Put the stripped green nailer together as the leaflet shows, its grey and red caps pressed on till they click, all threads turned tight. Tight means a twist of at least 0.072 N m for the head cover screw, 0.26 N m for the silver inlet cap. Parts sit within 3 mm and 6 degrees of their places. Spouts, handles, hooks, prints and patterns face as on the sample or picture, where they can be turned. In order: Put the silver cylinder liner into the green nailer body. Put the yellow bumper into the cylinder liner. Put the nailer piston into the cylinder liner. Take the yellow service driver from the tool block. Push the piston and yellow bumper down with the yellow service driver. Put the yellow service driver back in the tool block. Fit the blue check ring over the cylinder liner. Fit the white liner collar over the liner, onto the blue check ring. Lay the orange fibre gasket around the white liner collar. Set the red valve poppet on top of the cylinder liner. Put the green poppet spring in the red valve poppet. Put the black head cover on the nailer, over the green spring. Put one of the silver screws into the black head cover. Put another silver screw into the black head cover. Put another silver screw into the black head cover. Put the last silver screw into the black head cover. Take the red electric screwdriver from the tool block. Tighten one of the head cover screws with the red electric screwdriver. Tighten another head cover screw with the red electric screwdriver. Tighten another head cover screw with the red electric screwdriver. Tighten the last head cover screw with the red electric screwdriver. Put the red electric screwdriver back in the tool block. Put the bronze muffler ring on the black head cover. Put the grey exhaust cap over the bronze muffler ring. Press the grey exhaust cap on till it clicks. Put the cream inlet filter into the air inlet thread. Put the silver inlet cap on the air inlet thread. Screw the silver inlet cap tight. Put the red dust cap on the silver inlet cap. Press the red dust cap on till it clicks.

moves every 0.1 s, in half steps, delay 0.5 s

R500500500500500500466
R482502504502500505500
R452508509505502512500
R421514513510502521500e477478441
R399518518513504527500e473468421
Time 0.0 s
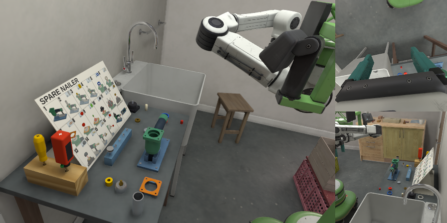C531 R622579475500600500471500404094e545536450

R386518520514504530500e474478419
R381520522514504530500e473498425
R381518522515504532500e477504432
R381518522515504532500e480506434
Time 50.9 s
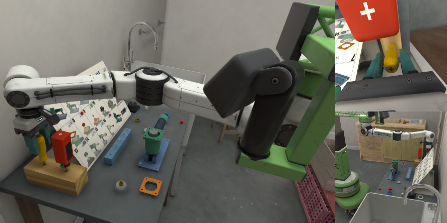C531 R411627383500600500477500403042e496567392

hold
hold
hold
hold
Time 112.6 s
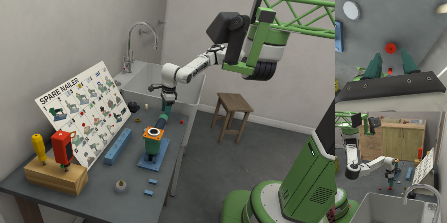C531 R515650489499600501474499596048e580580544

R501522498
R501532498
R501532498
R500528500
R500522500
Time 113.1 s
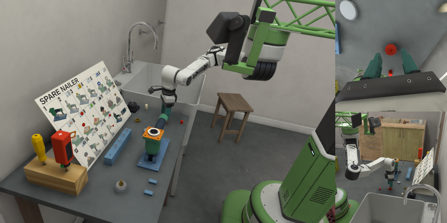C531 R515652489499600501474499597048e580581544

R500514500
hold
hold
R500498500500500500476
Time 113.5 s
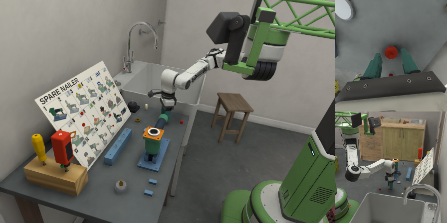C531 R515657488500600500474500597048e580585543

hold
hold
hold
hold
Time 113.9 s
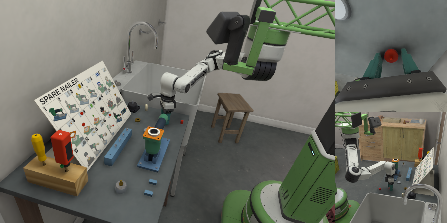C531 R515661488500600500474500597048e580587543

hold
hold
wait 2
R500500500500500500490
hold
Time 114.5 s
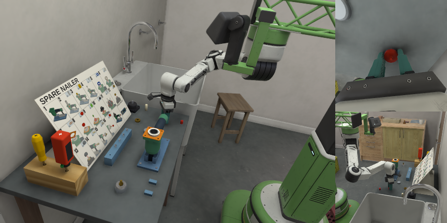C531 R515661488500600500474500597033e580587543

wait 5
R500494500
R500484500
R500458500
R501430498
R500404496
R498392490
R494392472
R492402451
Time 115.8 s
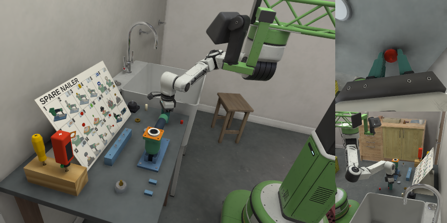C531 R515660489500600500474500597032e580586543

R487420426
R484438409e409462471
R482456396e397468460
R480468391
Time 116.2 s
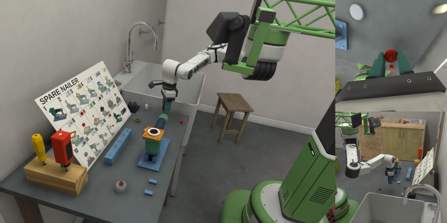C531 R515642488499600500474500597032e579575545

R481474389
R482474387
R481474389
R481476389e408478417
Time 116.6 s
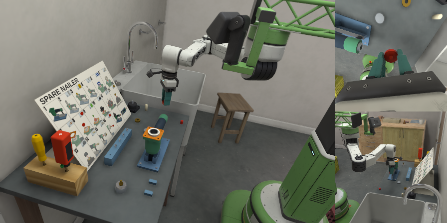C531 R512624473500600500474500597032e565565542

R479476388e413476408
R481480389e422480406
R482498396499500502500
R484518409
